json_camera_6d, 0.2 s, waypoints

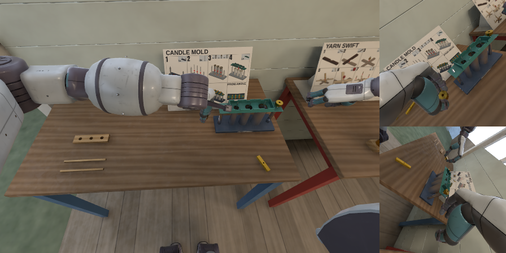R 548 -98 703, 10 13 99, -98 -16 12, 44, tips 21 25 153, 33 90 155, 9 90 154. L 60 -48 684, 1 58 81, -25 79 -56, 20, tips 21 -36 153, 34 -77 155, 9 -77 154. Base. Head -3 55. Camera 694, 0 -57 -82
{"right": {"position": [0.548, -0.098, 0.703], "rotation": [-0.177, 0.978, -0.108, -0.980, -0.164, 0.116], "gripper": 0.044, "thumb": [0.021, 0.025, 0.153], "index": [0.033, 0.090, 0.155], "middle": [0.009, 0.090, 0.154]}, "left": {"position": [0.060, -0.048, 0.684], "rotation": [0.969, 0.191, -0.154, -0.245, 0.790, -0.562], "gripper": 0.020, "thumb": [0.021, -0.036, 0.153], "index": [0.034, -0.077, 0.155], "middle": [0.009, -0.077, 0.154]}, "base": [0.000, 0.000, 0.000], "head": [-0.053, 0.961]}

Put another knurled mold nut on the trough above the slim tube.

{"right": {"position": [0.548, -0.097, 0.703], "rotation": [-0.177, 0.978, -0.108, -0.980, -0.164, 0.114], "gripper": 0.045, "thumb": [0.021, 0.025, 0.153], "index": [0.033, 0.091, 0.155], "middle": [0.009, 0.090, 0.154]}, "left": {"position": [0.102, -0.084, 0.685], "rotation": [0.985, 0.125, -0.116, -0.168, 0.809, -0.563], "gripper": 0.006, "thumb": [0.024, -0.048, 0.150], "index": [0.033, -0.069, 0.153], "middle": [0.009, -0.072, 0.152]}, "base": [0.000, 0.000, 0.000], "head": [-0.053, 0.960]}
